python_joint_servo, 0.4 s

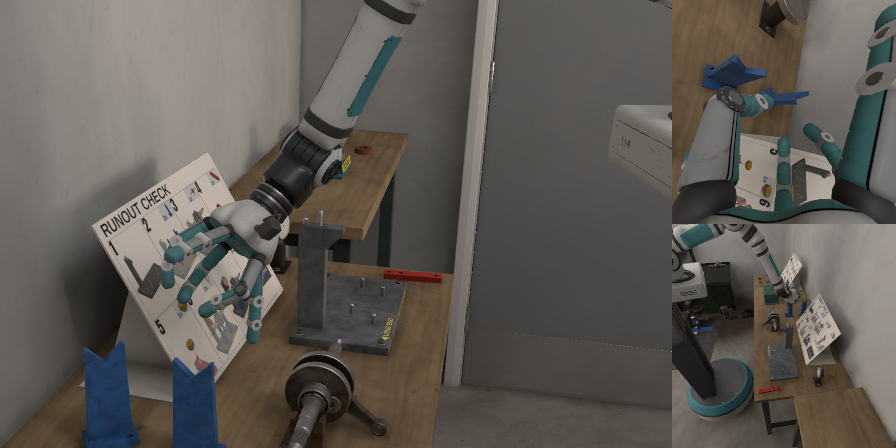R joints 17 59 95 105 38 -67, 733 -44 200, 63 44 -64, 65 -75 14, 52, tips 0 -34 147, 113 -37 129, 20 27 147, -20 27 147, -113 -37 129. Torso joints 871. Base. Camera 643 935 657, -9 -94 -34, -100 9 3
arm.servo_j([0.292, 1.026, 1.662, 1.824, 0.669, -1.169])
arm.gripper.move(0.052)
arm.move_thumb(0.000, -0.034, 0.147)
arm.move_index(0.113, -0.037, 0.129)
arm.move_middle(0.020, 0.027, 0.147)
arm.move_ring(-0.020, 0.027, 0.147)
arm.move_little(-0.113, -0.037, 0.129)
torso.move(0.871)
base.move(0.000, 0.000, 0.000)

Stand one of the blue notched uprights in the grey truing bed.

arm.servo_j([0.169, 1.146, 1.479, 2.075, 0.510, -0.991])
arm.move_thumb(0.000, -0.033, 0.146)
arm.move_index(0.113, -0.037, 0.130)
arm.move_middle(0.020, 0.028, 0.147)
arm.move_ring(-0.020, 0.028, 0.147)
arm.move_little(-0.112, -0.037, 0.129)
